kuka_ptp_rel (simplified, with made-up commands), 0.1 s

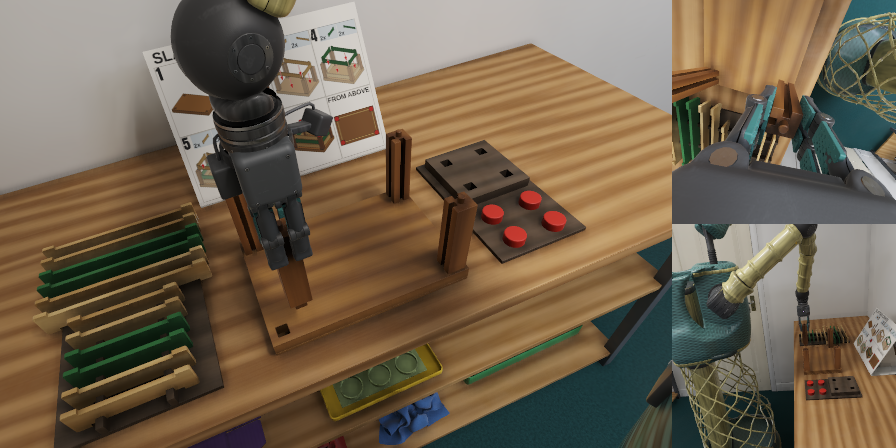R joints 130 6 39 123 113 36 11, 541 33 1000, 0 -1 -100, -97 25 0, 31. Torso joints 754. Base. Camera 213 162 1361, 60 -37 -71, -60 -79 -9

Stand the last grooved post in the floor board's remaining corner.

PTP_REL {A1 0.03, A2 -0.73, A3 0.20, A4 -0.39, A5 0.60, A6 -0.15, A7 0.00}
GRIP(0.0)
